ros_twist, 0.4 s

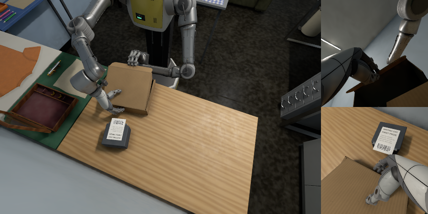R 709 69 86, -66 29 -70, 75 28 -59, 87, tips 10 -1 134, 25 103 135, 6 103 135, -11 103 131. L 494 40 135, 98 13 12, 12 1 -99, 0, tips 17 -42 134, 25 -57 135, 7 -59 135, -11 -57 131. Base. Camera 996 400 812, -40 -13 -90, -34 94 1

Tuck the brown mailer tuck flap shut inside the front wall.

right_twist: {linear: {x: -0.004, y: -0.001, z: -0.002}, angular: {x: 0.00, y: 0.00, z: 0.00}}
right_gripper: {position: 0.087}
right_thumb: {thumb_x: 0.000, thumb_y: 0.000, thumb_z: 0.000}
right_index: {index_x: 0.000, index_y: 0.000, index_z: 0.000}
right_middle: {middle_x: 0.000, middle_y: 0.000, middle_z: 0.000}
right_ring: {ring_x: 0.000, ring_y: 0.000, ring_z: 0.000}
left_twist: {linear: {x: 0.002, y: 0.001, z: -0.004}, angular: {x: 0.00, y: 0.00, z: 0.00}}
left_gripper: {position: 0.000}
left_thumb: {thumb_x: 0.000, thumb_y: 0.000, thumb_z: 0.000}
left_index: {index_x: 0.000, index_y: 0.000, index_z: 0.000}
left_middle: {middle_x: 0.000, middle_y: 0.000, middle_z: 0.000}
left_ring: {ring_x: 0.000, ring_y: 0.000, ring_z: 0.000}
cmd_vel: {linear: {x: 0.000, y: 0.000}, angular: {z: 0.000}}
